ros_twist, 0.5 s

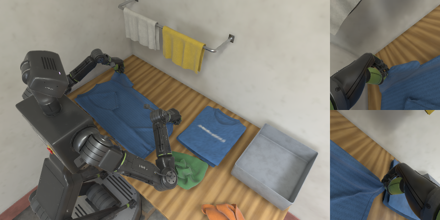R 502 -198 894, 12 1 -99, 99 -1 12, 0, tips 11 51 119, 18 56 125, 2 58 126, -13 50 122, -27 52 109. L 557 296 945, 6 -1 -100, -100 0 -6, 0, tips 14 -48 121, 22 -58 126, 4 -54 124, -12 -50 122, -28 -51 110. Base. Camera -109 -690 1924, 48 43 -76, 66 -75 0

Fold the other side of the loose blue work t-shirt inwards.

right_twist: {linear: {x: -0.049, y: 0.001, z: 0.037}, angular: {x: 0.00, y: -0.21, z: 0.00}}
right_gripper: {position: 0.000}
right_thumb: {thumb_x: 0.000, thumb_y: 0.000, thumb_z: 0.000}
right_index: {index_x: 0.000, index_y: 0.000, index_z: 0.000}
right_middle: {middle_x: 0.000, middle_y: 0.000, middle_z: 0.000}
right_ring: {ring_x: 0.000, ring_y: 0.000, ring_z: 0.000}
right_little: {little_x: 0.000, little_y: 0.000, little_z: 0.000}
left_twist: {linear: {x: -0.094, y: 0.004, z: 0.066}, angular: {x: 0.00, y: -0.11, z: 0.00}}
left_gripper: {position: 0.000}
left_thumb: {thumb_x: 0.000, thumb_y: 0.000, thumb_z: 0.000}
left_index: {index_x: 0.000, index_y: 0.000, index_z: 0.000}
left_middle: {middle_x: 0.000, middle_y: 0.000, middle_z: 0.000}
left_ring: {ring_x: 0.000, ring_y: 0.000, ring_z: 0.000}
left_little: {little_x: 0.000, little_y: 0.000, little_z: 0.000}
cmd_vel: {linear: {x: 0.000, y: 0.000}, angular: {z: 0.000}}
